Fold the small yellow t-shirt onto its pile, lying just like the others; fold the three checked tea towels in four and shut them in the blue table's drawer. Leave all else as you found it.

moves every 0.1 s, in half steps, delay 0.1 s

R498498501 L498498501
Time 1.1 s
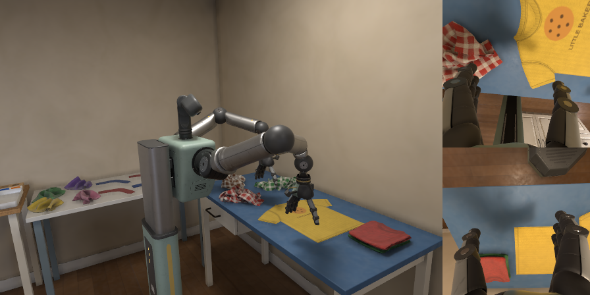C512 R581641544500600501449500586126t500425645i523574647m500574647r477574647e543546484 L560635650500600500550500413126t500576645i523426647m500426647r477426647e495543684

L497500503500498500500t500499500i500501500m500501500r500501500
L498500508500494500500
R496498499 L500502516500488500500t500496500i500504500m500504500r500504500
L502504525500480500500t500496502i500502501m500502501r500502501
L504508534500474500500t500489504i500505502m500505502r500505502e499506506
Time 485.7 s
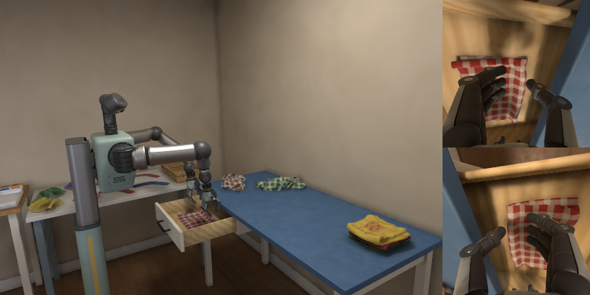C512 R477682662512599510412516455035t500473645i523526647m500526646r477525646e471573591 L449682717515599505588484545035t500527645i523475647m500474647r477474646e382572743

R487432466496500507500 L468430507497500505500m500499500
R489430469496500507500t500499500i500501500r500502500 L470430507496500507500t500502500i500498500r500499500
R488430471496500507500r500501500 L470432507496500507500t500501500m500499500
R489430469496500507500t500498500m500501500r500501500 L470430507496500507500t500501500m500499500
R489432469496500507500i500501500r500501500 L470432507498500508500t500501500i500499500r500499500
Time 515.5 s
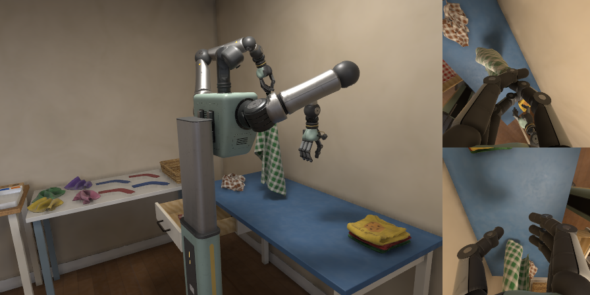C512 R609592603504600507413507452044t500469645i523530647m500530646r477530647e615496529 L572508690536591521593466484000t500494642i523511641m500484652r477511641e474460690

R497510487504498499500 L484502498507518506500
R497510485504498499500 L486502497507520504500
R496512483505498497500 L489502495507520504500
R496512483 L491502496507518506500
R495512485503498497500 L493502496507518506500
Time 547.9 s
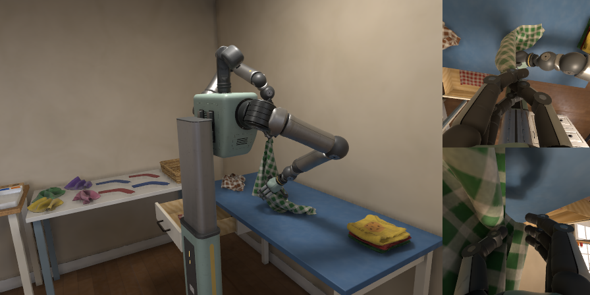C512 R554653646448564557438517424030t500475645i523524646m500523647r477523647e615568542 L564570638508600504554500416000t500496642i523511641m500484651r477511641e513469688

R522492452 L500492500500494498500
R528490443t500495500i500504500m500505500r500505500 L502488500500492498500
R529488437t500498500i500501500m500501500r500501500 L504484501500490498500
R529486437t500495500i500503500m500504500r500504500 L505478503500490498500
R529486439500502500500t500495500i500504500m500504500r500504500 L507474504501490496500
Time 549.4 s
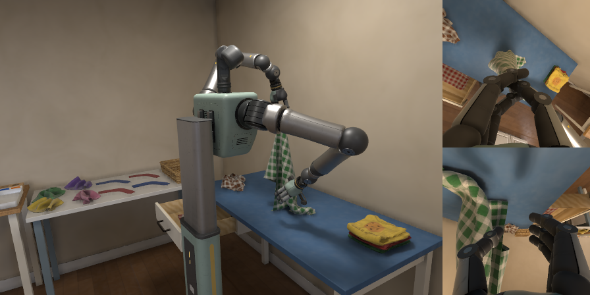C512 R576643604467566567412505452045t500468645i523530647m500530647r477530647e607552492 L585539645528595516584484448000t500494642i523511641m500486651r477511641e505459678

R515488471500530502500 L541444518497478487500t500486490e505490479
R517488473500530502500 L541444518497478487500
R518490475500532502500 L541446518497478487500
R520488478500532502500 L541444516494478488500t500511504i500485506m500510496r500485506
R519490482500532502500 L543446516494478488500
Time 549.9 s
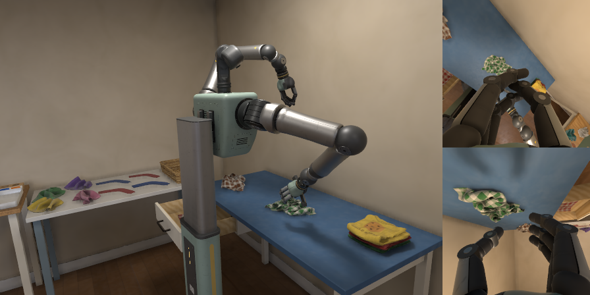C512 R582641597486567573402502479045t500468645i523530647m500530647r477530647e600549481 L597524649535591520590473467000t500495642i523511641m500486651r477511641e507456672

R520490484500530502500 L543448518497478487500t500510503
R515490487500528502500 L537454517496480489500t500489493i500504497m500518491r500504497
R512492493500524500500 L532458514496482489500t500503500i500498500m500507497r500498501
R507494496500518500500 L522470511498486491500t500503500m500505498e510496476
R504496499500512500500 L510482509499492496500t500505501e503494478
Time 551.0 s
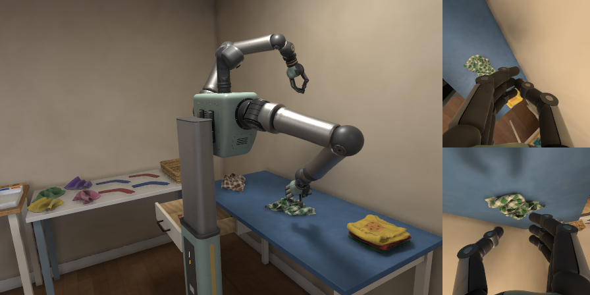C512 R588638593506566574400500508045t500468645i523530647m500530647r477530647e596548477 L610510653540588524591462487000t500505644i523497646m500492648r477497646e511454664

Lr500501500
Lt500499500
Lm500505498r500499500
Lt500500499
hold
Lr500501500
Lt500499500
Lt500498500
hold
hold
Lt500499500
Lt500500499m500504498r500499500
hold
hold
Lt500499499m500505498r500500499
Lr500501500
hold
Lm500504498
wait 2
L496500501
Re502502500 L496506501e502510499
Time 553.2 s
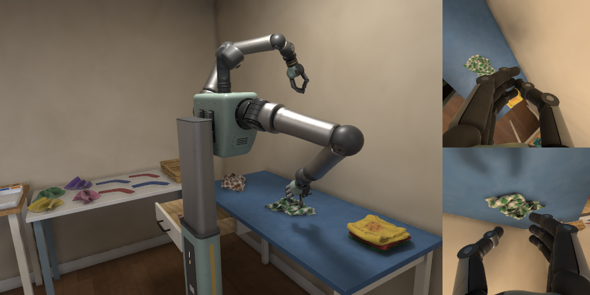C512 R588638593506566574400500508045t500468645i523530647m500530647r477530647e596548477 L610510653540588524591462487000t500506643i523497646m500492648r477498646e511454664

R498496501e499506496 L496516501e502520499
Re494512490 L496524501e502528499
Re491516488 L496528501e502532499
Re491518488 L496532501e502536499
Re491520488 L496534501e502538499
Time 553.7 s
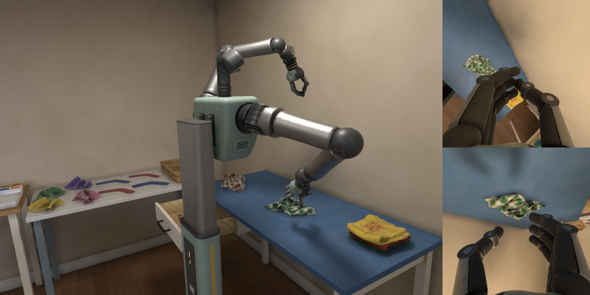C512 R588638593506567574400500508045t500468645i523530647m500530647r477530647e594551474 L610516653540588524591462487000t500506643i523497646m500492648r477498646e511462664

R498498501e489522487 L496534501e504538499
Re490520489 L496532501e504536499
R498500501e492518492 L496528501e502530499
Re495514495 L496520501e502522499
L496510501e502514499
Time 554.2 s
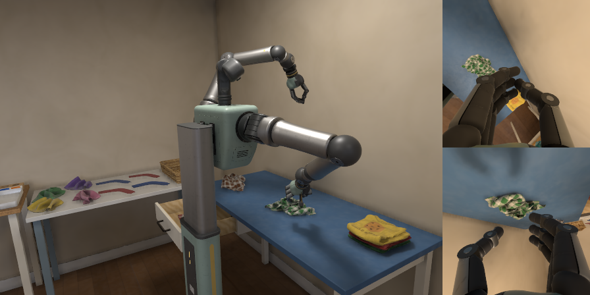C512 R588638593506567574400500508045t500468645i523530647m500530647r477530647e591556471 L610525653540588524591462487000t500506643i523497646m500492648r477498646e510470664

hold
hold
L496500501
hold
hold
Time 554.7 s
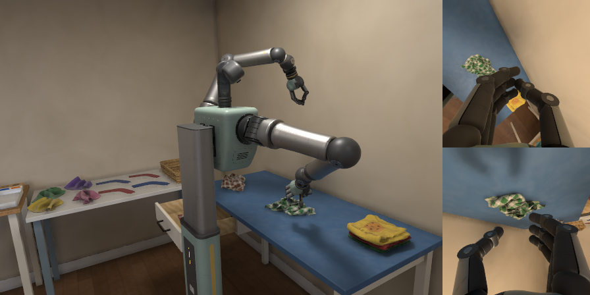C512 R588638593506567574400500508045t500468645i523530647m500530647r477530647e591556471 L610526653540588524591462487000t500506643i523497646m500492648r477498646e511470664

R498500500498500500500 L493508503
R499498498498498500500 L491520504498498500500
R500498498496496499500 L486540509494494501500t500502500i500498500m500502499r500498500
R505498497494496499500 L480558514491492502500t500504501i500497500m500500499r500496500
R507500496493494496500 L476574517491492504500t500509501i500492500m500495499r500492500
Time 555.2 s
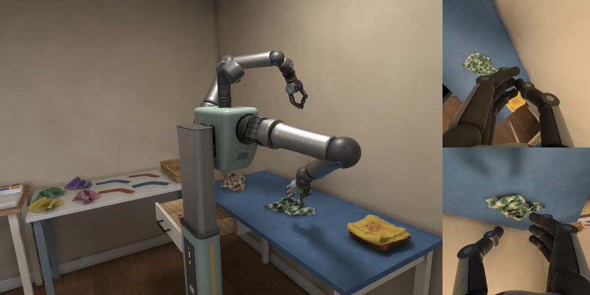C512 R589638592505569573400501506045t500468645i523530647m500530647r477530647e591556471 L608535655539589522592462492000t500507643i523496646m500492648r477497646e511473670

R510500494493494496500 L473584518491490504500t500505501i500496500m500498499r500495500
R510498494492494498500 L471588518489490504500t500506501i500494501m500496500r500494501
R510498494492494498500 L469586517489490504500e502530552
R509498496493494496500 L467586517489490504500t500506500i500493500m500495500r500493500
R509498496491492496500 L467584517489490504500t500502500i500497500m500498500r500497500
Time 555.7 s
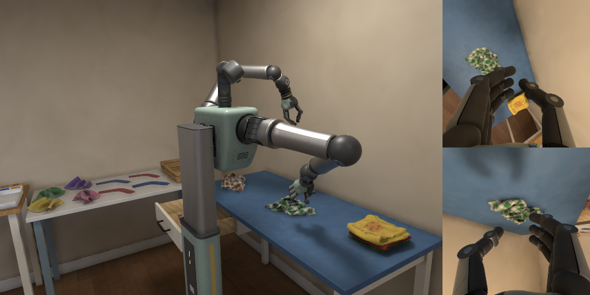C512 R592638590503574567400504499045t500468645i523530647m500530647r477530647e592554472 L600561660533593516594465505012t500516645i523488647m500486647r477488647e512481684

R512498494490492498500 L467586519489490504500t500504500i500495500m500496500r500495500
R513498497492494498500 L467586519489490504500t500502500i500498500m500498500r500498500
R511498496493494496500 L465584517489490504500t500504500i500495500m500495500r500494500e503538540
R511498496493494496500 L463584516491490504500t500501500i500498500m500499500r500498500e502538537
R511498496490494498500 L463582516489490504500t500504500i500495500m500496500r500495500e501542539
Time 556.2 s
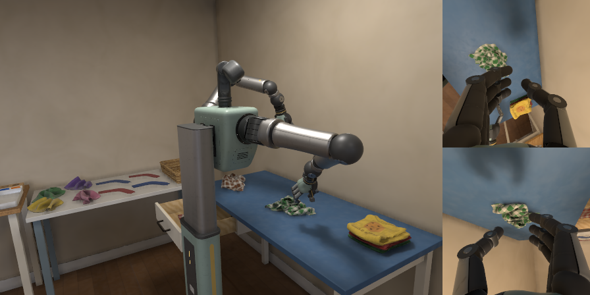C512 R596638589501578562400506493045t500468645i523530647m500530647r477530647e594554473 L593582664529595511594469516019t500519645i523483647m500482647r477483647e512492697

R513498497490492498500 L463584518489490504500t500502500i500498500m500499500r500498500
R515498499491492496500 L462584520489490504500t500505500i500495500m500495500r500495500
R513498499490490498500 L463584518486490505500t500507500i500493500m500493500r500493500
R515498499484486496500 L463582518484488507500t500509500i500491500m500491500r500492500
R515498499481482495500 L461582518482486508500e489554537
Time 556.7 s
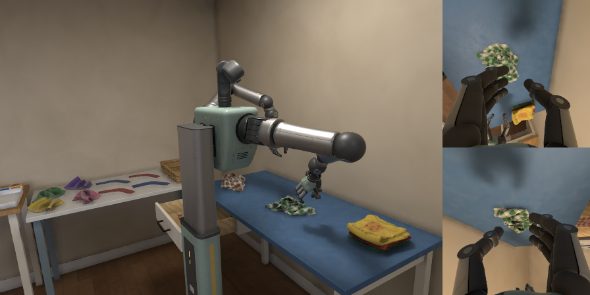C512 R600638588497584554402508483045t500468645i523530647m500530647r477530647e599553478 L583605668524597502593476529032t500525645i523476647m500476647r477476647e511506708

R516496502479478495500 L459582517479486510500
R518498500476478496500 L457582517479486510500i500499500
R520498503476478496500 L457582517479486510500
R518496502478478497500 L455582516479486510500e470580538
R516496502481480495500 L459572515482486508500e467574533
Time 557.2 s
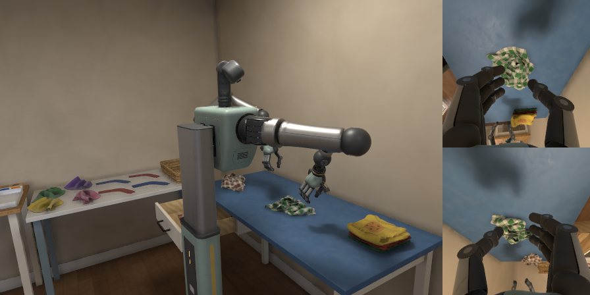C512 R606638588492593535408506462045t500468645i523530647m500530647r477530647e610551492 L573627672516598486589492544040t500530645i523472647m500472647r477472647e504523718

R514498501482484496500 L462562512484488507500
R510498500486488497500e524486545 L473542508489492504500
R506498499492492498500 L483524504493496503500
L492510500
hold
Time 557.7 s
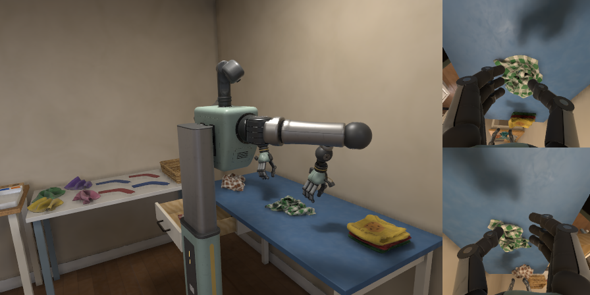C512 R608638588491597524412503453045t500468645i523530647m500530647r477530647e614549500 L567638675513597478586500551040t500530645i523472647m500472647r477472647e499532722

hold
hold
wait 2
L500498500
L500498498
hold
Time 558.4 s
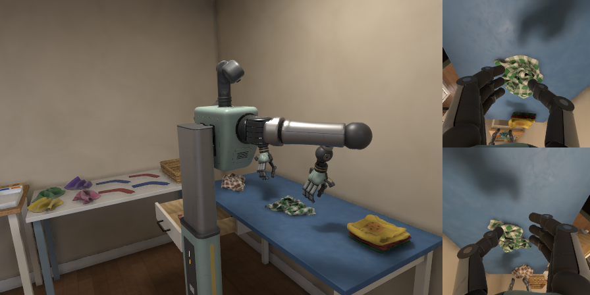C512 R608638588491597524412504453045t500468645i523530647m500530647r477530647e614549500 L567638674513597478586500551040t500530645i523472647m500472647r477472647e500532722

hold
hold
R498498501498502500500 L499500498500502500500
R499500506498506501500 L497500497502508499500m500501500
R501500513498512501500 L495502495502516499500
R504500517498518501500t500501500 L496504493504522499500e511508498
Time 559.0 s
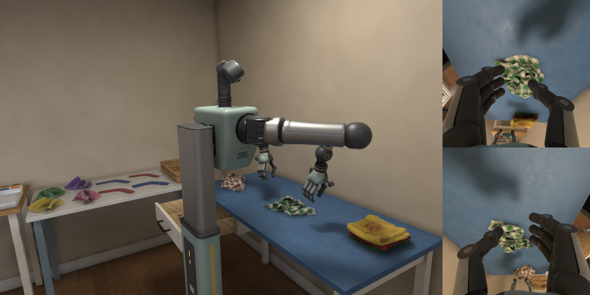C512 R609638590491597523410502457045t500468645i523530647m500530647r477530647e615549502 L567638674513597478589499545040t500530645i523472647m500472647r477472647e501531722

R505502522496522501500i500499500m500499500r500499500 L496506491505526497500
R504502526495524503500 L494506490505530497500t500499500i500501500r500501500
R504504526495524503500 L494506490505532497500
R504506526495526503500t500501500i500498500m500498500r500498500 L494508488507532496500m500501500
R505506524496526501500i500499500m500499500 L494510488507532496500t500499500
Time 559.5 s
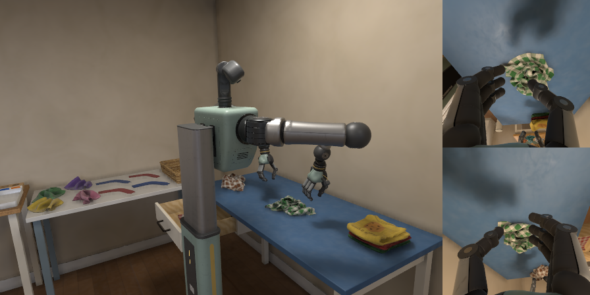C512 R611640597494598521402498480043t500469645i523529647m500529647r477529647e619550510 L566641671509598480599494516039t500529645i523473647m500473647r477473647e504532721

R505506524494524501500t500502500i500499500m500499500 L493510488505532497500
R504506526493524503500i500499500m500499500 L493510486505532497500
R504506526495526503500r500499500e510502544 L495510486507532497500t500499500i500501500
R504508526496526501500i500499500m500499500e509500539 L496510489507532497500e522506493
R505510524496526501500t500501500i500499500m500499500r500499500e507502539 L496510489505532495500t500499500m500501500r500501500e518508492
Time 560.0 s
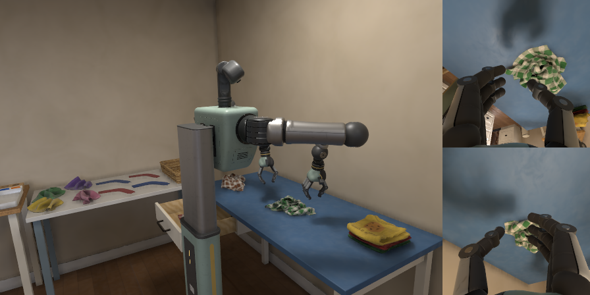C512 R612642603496598517400495501040t500470645i523528647m500528647r477528647e621551521 L565644668506598483599492489037t500528645i523473647m500473647r477473647e510533719

R505510524495526503500i500499500m500499500 L495510486505532495500i500501500
R505510524495524503500t500501500i500499500m500499500r500499500 L495510486507532497500
R505510524496524501500i500499500m500499500 L495512486507532497500e520514494
R505512524496526501500t500501500i500499500m500499500r500499500 L497514487505532497500t500499500i500501500m500501500r500501500e515524497
R505512524495526503500i500499500m500499500 L497514487505532497500e518520494
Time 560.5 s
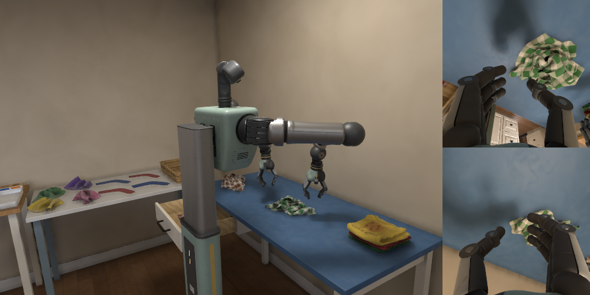C512 R614645610497599513404494526038t500471645i523527647m500527647r477527647e623553530 L564647665505599486591490459036t500528645i523474647m500474647r477474647e514535717

R503512523495526503500t500502500i500499500m500499500r500499500 L494514488507532496500t500499500
R503512523496524501500i500499500m500499500 L495512486507532496500
R503512523496524501500i500499500m500499500r500499500 L495512485505532497500
R505512524495526503500i500499500m500499500r500499500 L497514485505532497500e518514492
R505514524495526503500 L497514487507532497500t500499500i500501500m500501500r500501500e516528493
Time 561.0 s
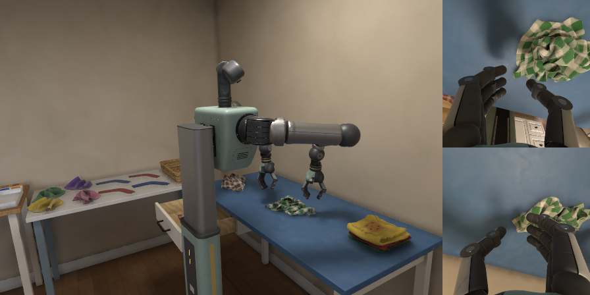C512 R616649617497600509413493548035t500473645i523526647m500526647r477526647e623556540 L564651662504599491574490433035t500527645i523475647m500475647r477475647e520538714

R505514524496524501500 L497514487507532497500e516522493
R503514523496524499500 L497516487504532499500e521510489
R503514523496524499500 L497516485504532499500
R503518521496522499500e495502540 L495518485504532501500
R503518521496522499500e494496542 L498518483504534501500
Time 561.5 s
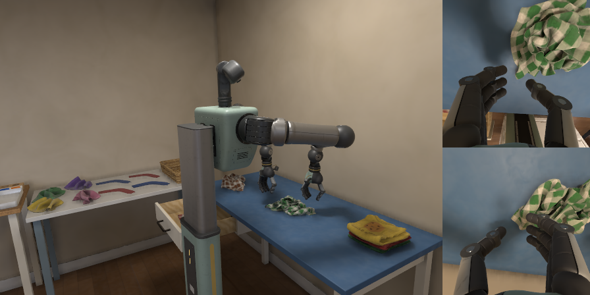C512 R617654623498600506426494567035t500473645i523525647m500525647r477525647e622558550 L563656658503600494550494414033t500526645i523476647m500476647r477476647e525541711

R505518522496522499500e493502539 L499518485504532499500
R503522523496522499500e491510539 L499520485504532499500
R501524523496522499500 L497520485504532501500e520520486
R501524521497524497500 L498520483504532501500e517534490
R503524521497524497500 L497520485504532501500e519528488
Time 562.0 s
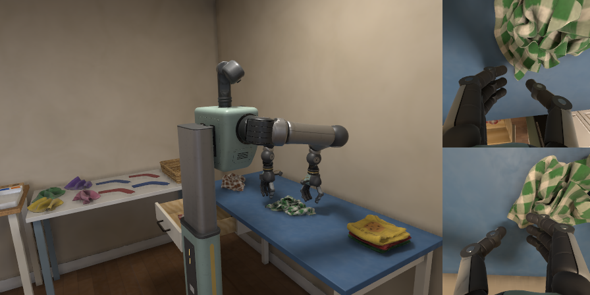C512 R618660629499600502442498581035t500473645i523525647m500525647r477525647e619560560 L563662654501600497521497402033t500526645i523476647m500476647r477476647e531546707

R502522519496520499500 L499520485504530501500
R500518516498516500500 L499516487504524501500
R500512510498512500500 L498510489502516500500
R501506506500508500500 L497506493502510499500
R500502502 L499502498500506498500
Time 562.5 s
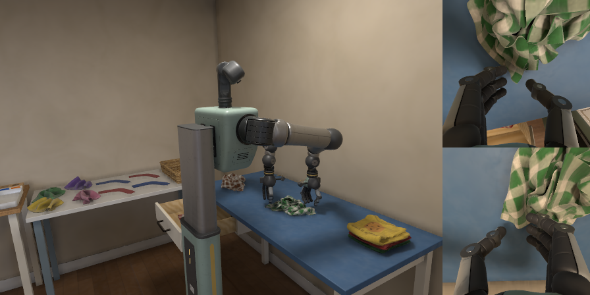C512 R619665634499600500454500589035t500473645i523525647m500525647r477525647e617564566 L563666652500600500501500400033t500526645i523476647m500476647r477476647e535548703

R498500500 L498500500500502500500
hold
hold
R499502498 L499502498
R497506497t500501500 L499506498
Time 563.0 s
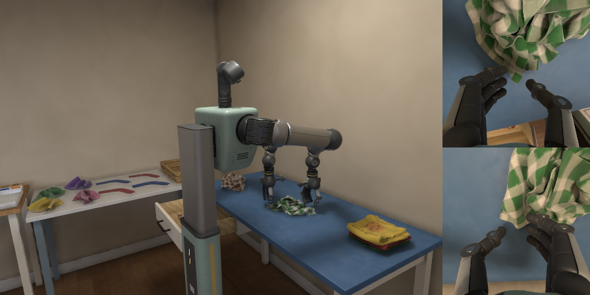C512 R619665634499600500454500589035t500473645i523525647m500525647r477525647e617564566 L564666652500600500501500400033t500526645i523476647m500476647r477476647e535549703

R497514497i500499500m500499500r500499500 L497514497
R495522495 L497520497
R493530494t500503499m500498500r500498500 L496524499
R495532495t500501500i500499500 L496526499
R495530495m500499500r500499500 L497526497
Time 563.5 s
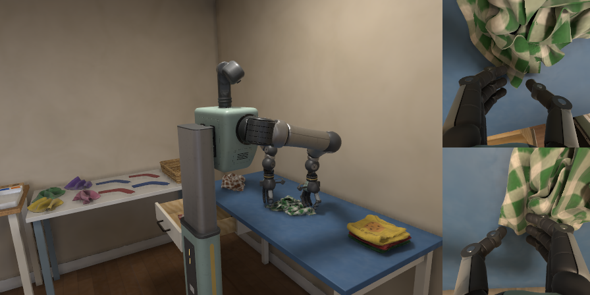C512 R618672633499600500454500589031t500475645i523525646m500524647r477524647e616568567 L563672652500600500501500400033t500526645i523476647m500476647r477476647e536553703

R495524495 L497522497e496530499
R495516497 L497516497e491530504
R497510497 L496510499e491524504
Le495510503
Ri500500501
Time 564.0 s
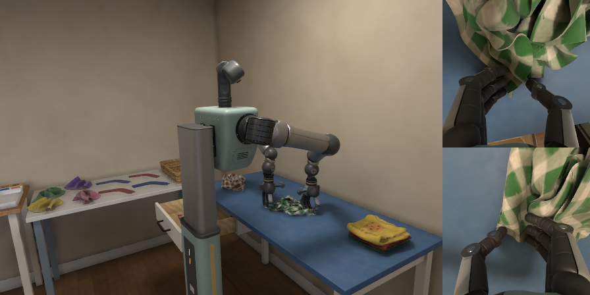C512 R618676633499600500454499589031t500474645i523523646m500523647r477524647e615570567 L563676651500600500501500400032t500526645i523476646m500476647r477476647e535558703

hold
Li500499500m500499500
R497504495499500498500t500502500i500499501m500498500r500498500 Lt500499500i500501500m500501500r500502500
Rt500503499i500499500m500499500r500499500 Lt500497500m500502500
Rt500508498i500497500m500496499r500496499 Lt500492498i500504499m500504499r500504499
R499504496t500512496i500494499m500494498r500494498 Lt500488496i500506498m500507498r500506498
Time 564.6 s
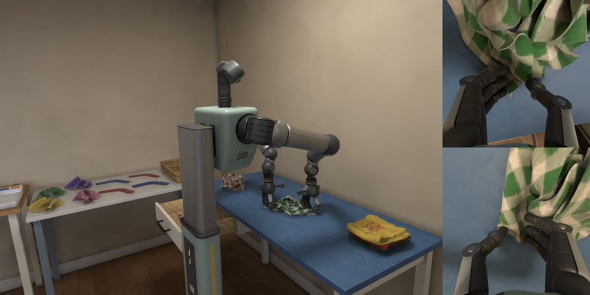C512 R618676633500600500454499589027t500477644i523522646m500522646r477522646e615570567 L563676652500600500501500400029t500524644i523477646m500478646r477478646e535558703

Rt500513496i500493499m500493498r500493498 Lt500486495i500508498m500508498r500507498
Rt500513495i500492498m500493498r500493498 Lt500488496i500507498m500507498r500507498
Rt500511497i500492499m500493499r500493499 Lt500490497i500507499m500507499r500506499
Lt500493498r500505499
Rt500506498i500494499m500495499r500495499 Lt500494499i500505500m500505500r500505500
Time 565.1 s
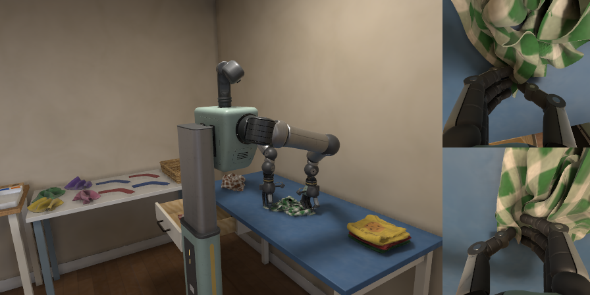C512 R618676633500600500454500589001t500493640i523514644m500512644r477512644e615571567 L563676651500600500501500400003t500508639i523487644m500488644r477487644e535558703

Rt500503500m500496500r500496500 Li500504500m500504500r500504500
Ri500496500 Lt500496500i500504500m500504500r500504500
Li500503500m500504499r500503500
Rt500505499i500496500m500495499r500497500 Lt500496499i500504499m500506498r500503499
Rt500506498m500494498r500497499 Lt500496499i500503500r500503500
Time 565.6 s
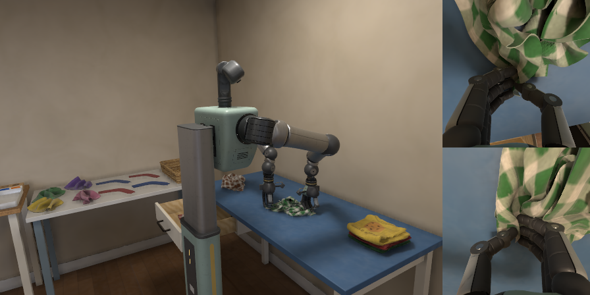C512 R618676632500600500454500589000t500494641i523509644m500512645r477509644e615571567 L563676651500600500501500400000t500506640i523492644m500489645r477492644e535558703

Rt500508497i500495499m500492498r500495499 Lt500494498i500504499m500507498r500504499
Rt500510495i500494498m500490497r500495498 Lt500491496i500505499m500509497r500505499
Rt500512494i500494498m500489497r500494498 Lt500489494i500506498m500511496r500505498
Rt500513493i500494498m500488496r500495498 Lt500488494i500506498m500512496r500505498
Rt500514493m500487496 Lt500488494i500505498m500513495r500504499
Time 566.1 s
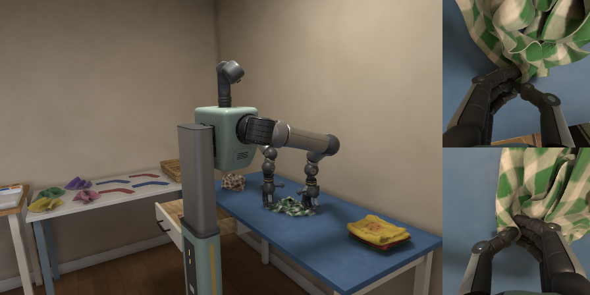C512 R618676632500600500454500589000t500495641i523504643m500512646r477503643e615571567 L563676651500600500501500400000t500502639i523497643m500488646r477498642e535558703

Rr500496499 Lm500514495
Li500504499m500513495r500503500
Rt500514492i500496498m500486495 Lt500491496m500514495
Ri500495498m500485495r500497499
Rr500497499 Lt500491495m500515494r500502499
L498498500t500490495i500503499m500516494r500503499
L494496501
Rt500515492 L490490500
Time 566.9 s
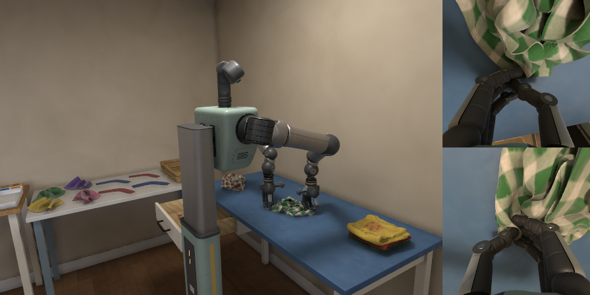C512 R618676632500600500454500589000t500496641i523502643m500512646r477501643e615570567 L562676652500600500501500400000t500498639i523502642m500489647r477502642e534558703

L482480500t500490494i500503500m500517493
Rr500497499 L473474500t500490494m500518493r500501500
L469472503r500501500
L464474504t500489494
Rm500484495 L461476501r500502500
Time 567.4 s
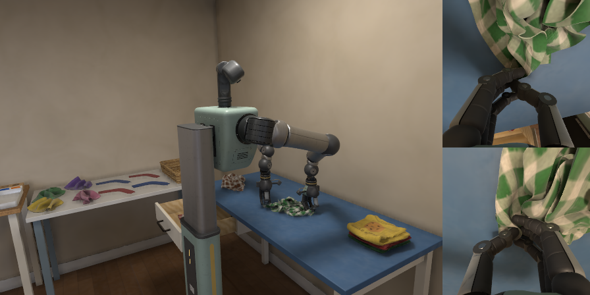C512 R618676632500600500454500589000t500496641i523503643m500513646r477501643e615570567 L556670652500600500501500400000t500498639i523504642m500489648r477504641e531554707

L461478501i500502499m500518492
L463482502m500519492
Rt500515491i500495498 L469488503t500488493
L477494501
L488496499m500520492r500501500
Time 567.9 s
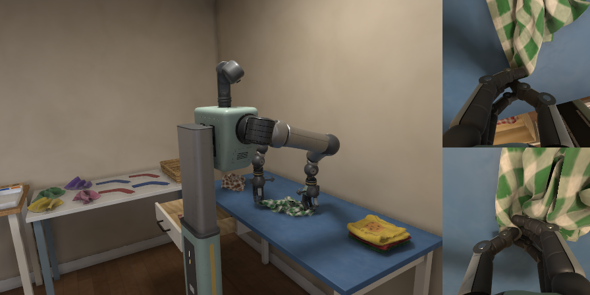C512 R618676632500600500454500589000t500496642i523502643m500513647r477500643e615570567 L547666653500600500501500400000t500497640i523506641m500489648r477505642e526552711

Rm500484494 Li500501500
hold
Li500502500
Lm500521491r500501499
Lt500488492
hold
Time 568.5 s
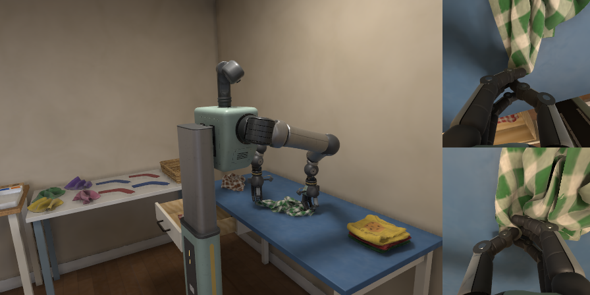C512 R618676632500600500454500589000t500496642i523502643m500512647r477500643e615570567 L546665653500600500501500400000t500497640i523507641m500489649r477507641e526552711

hold
hold
R501498496 L502494500
R503490497 L503488505
R505478495500498500500 L506476512500502498500
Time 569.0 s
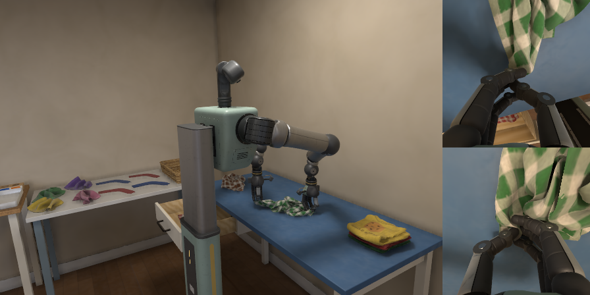C512 R618675632500600500454500589000t500496642i523501643m500513647r477500643e615570567 L547664654500600500501500400000t500497640i523507641m500489649r477507641e526551711

R508464494500498498500r500497499 L508466518
R508454492501498496500 L513456524502502499500
R510448492503498497500t500515491 L514452526502504499500
R514448491502498499500 L516450526503504497500
R517448490500496498500 L518450527
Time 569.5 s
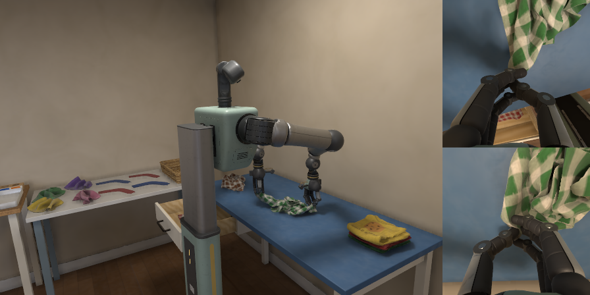C512 R621664631502600501452500588000t500496642i523501643m500513647r477499643e618563562 L551653660503600501498501400000t500497640i523508641m500488649r477507641e520542715

R515450489500496498500e509464488 L520450527500502498500
R515448489e509460488 L521450525500504498500
R515446487500498498500e508458485 L521452525503504497500
R516448485501496496500e507454487 L521452525
R516448485503496497500e508454485 L525452524503502497500t500489494
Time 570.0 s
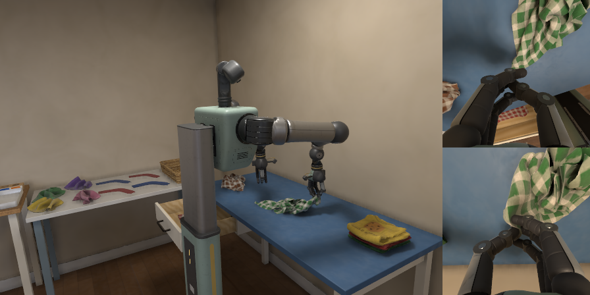C512 R626650628505600502449500586000t500496642i523501643m500513647r477499642e621552557 L557640668505600503496503400000t500496639i523508641m500488649r477507641e514532717

R518448486501498496500e503454486 L525454524503502497500
R520446486501498496500e503448488 L525454526503502497500t500498499i500495502m500516494r500496503
R522448485501496496500e502446484 L525454526503502497500t500502501i500493503m500513495r500493504
R523448483503496497500e499448485 L527454527503502495500t500505503i500492504m500512496r500492504
R515460487e499462487 L520464519t500504502m500511496
